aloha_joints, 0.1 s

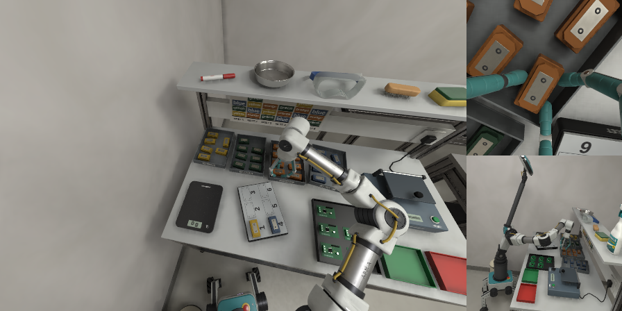R joints 133 51 -96 93 111 -106 -120, 650 -308 29, -8 2 -100, -96 26 9, 36, tips 0 -28 199, 19 12 198, -19 13 198. Torso joints 142. Base. Camera 313 -20 737, 56 -9 -82, -16 -99 0
[2.316, 0.882, -1.670, 1.628, 1.939, -1.842, -2.095, 0.21, 0.000, -0.028, 0.199, 0.019, 0.012, 0.198, -0.019, 0.013, 0.198, 0.142, 0.000, 0.000, 0.000]

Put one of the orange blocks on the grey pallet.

[2.370, 0.872, -1.648, 1.634, 1.987, -1.878, -1.919, 0.12, 0.000, -0.020, 0.197, 0.017, 0.007, 0.197, -0.017, 0.009, 0.197, 0.142, 0.000, 0.000, 0.000]
